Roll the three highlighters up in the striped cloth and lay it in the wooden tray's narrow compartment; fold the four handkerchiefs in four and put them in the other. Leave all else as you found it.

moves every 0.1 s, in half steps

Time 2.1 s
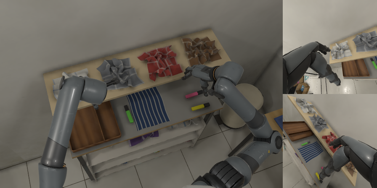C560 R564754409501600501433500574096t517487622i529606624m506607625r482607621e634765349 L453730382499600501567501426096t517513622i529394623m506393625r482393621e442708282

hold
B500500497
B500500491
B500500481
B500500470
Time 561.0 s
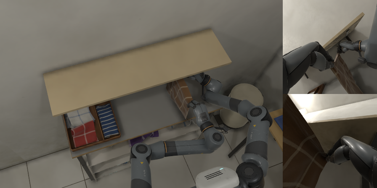C560 R561811467409517538485401507000t516539624i524549624m506550626r487548621e639782382 L574812414471565570525576440000t516462624i524449625m506451625r487453621e506802345

hold
hold
R500498500
hold
hold
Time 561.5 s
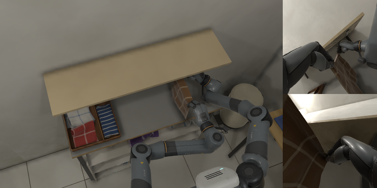C560 R561811467409517538485401507000t516539624i524549624m506550626r487548621e639782382 L574812414471565570525576440000t516462624i524449625m506451625r487453621e506802345

hold
R501500503
Re503510499
Re512526491 Le501492504
R502500501500500500500e520542486
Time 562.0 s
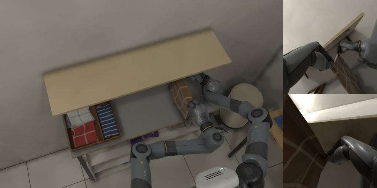C560 R561811467409517538485401507000t516539624i524549624m506550626r487548621e640784381 L574812414471565571525576440000t516462624i524449625m506451625r487453621e506801346

Re519546483
Re515548482 L503500497500500500500
Re510548483
Re507550481
Re502548482
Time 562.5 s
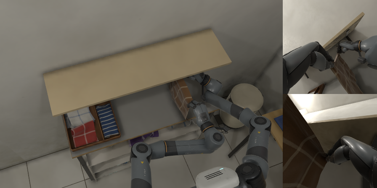C560 R561811467409517538484401507000t516539624i524549624m506550626r487548621e644797377 L574812414471565570525576440000t516462624i524449625m506451625r487453621e506801346

Re496550482
Re492550482
Re487548483
R501502503e483546483
Re478546484
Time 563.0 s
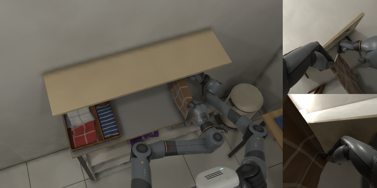C560 R561811467409517538484401507000t516539624i524549624m506550626r487548621e642809372 L574812413471565570525576440000t516462624i524449625m506451625r487453621e506801346

Re476542485
Re473538486
Re471536487
hold
Re489510496
